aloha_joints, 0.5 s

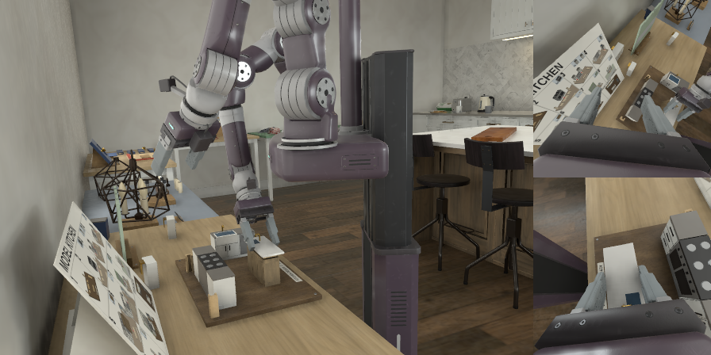R joints -31 24 81 81 104 42 -11, 179 52 905, -28 59 -76, 91 42 0, 57. L joints 48 0 27 132 70 45 30, 329 268 1155, 51 -43 -75, -64 -77 0, 71. Torso joints 857. Base. Camera 88 1094 1276, 7 -98 -19, -100 -6 -5
[0.842, 0.003, 0.473, 2.303, 1.216, 0.784, 0.523, 0.76, -0.542, 0.427, 1.420, 1.417, 1.814, 0.731, -0.186, 0.61, 0.857, 0.000, 0.000, 0.000]

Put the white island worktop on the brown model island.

[0.841, 0.003, 0.473, 2.303, 1.216, 0.784, 0.523, 0.76, -0.541, 0.466, 1.427, 1.379, 1.821, 0.731, -0.196, 0.50, 0.857, 0.000, 0.000, 0.000]
